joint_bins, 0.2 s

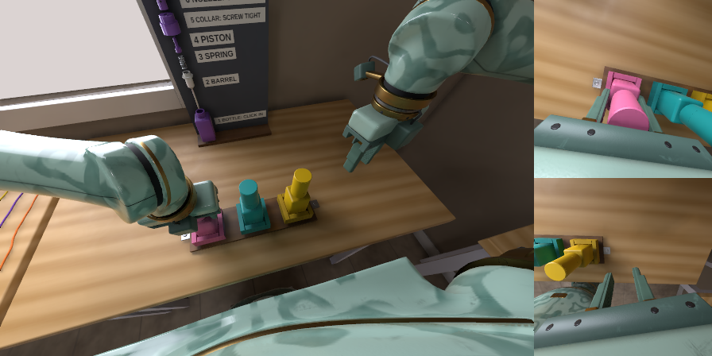R joints 112 67 -84 138 -115 121 17, 335 -253 172, 0 0 -100, 25 -97 0, 33. L joints 102 28 -94 139 114 -111 -33, 338 81 90, 21 -1 -98, -1 -100 1, 45. Torso joints 281. Base. Camera 158 -18 445, 55 -14 -82, -25 -97 0

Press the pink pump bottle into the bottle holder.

128 128 128 128 128 128 128 78 131 127 128 130 130 128 130 82 128 128 128 128
